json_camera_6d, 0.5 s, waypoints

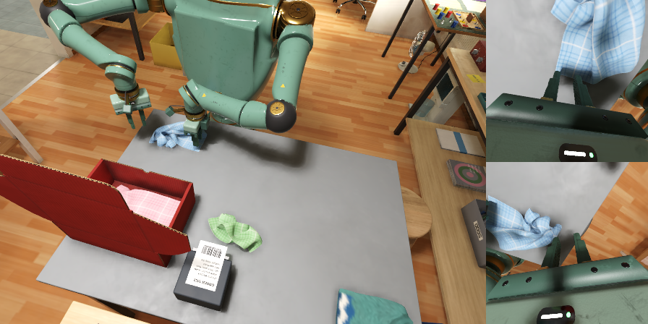R -365 -135 929, -7 62 78, -89 31 -33, 27. L -170 -83 1000, -7 62 78, 24 -75 61, 26. Base. Camera 784, 6 -62 -79
{"right": {"position": [-0.365, -0.135, 0.929], "rotation": [0.449, 0.718, -0.532, -0.890, 0.311, -0.333], "gripper": 0.027}, "left": {"position": [-0.170, -0.083, 1.000], "rotation": [-0.969, -0.228, 0.094, 0.237, -0.753, 0.614], "gripper": 0.026}, "base": [0.000, 0.000, 0.000]}

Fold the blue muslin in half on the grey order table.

{"right": {"position": [-0.365, -0.135, 0.929], "rotation": [0.449, 0.718, -0.532, -0.890, 0.311, -0.333], "gripper": 0.026}, "left": {"position": [-0.172, -0.068, 1.021], "rotation": [-0.969, -0.229, 0.094, 0.237, -0.752, 0.615], "gripper": 0.026}, "base": [0.000, 0.000, 0.000]}
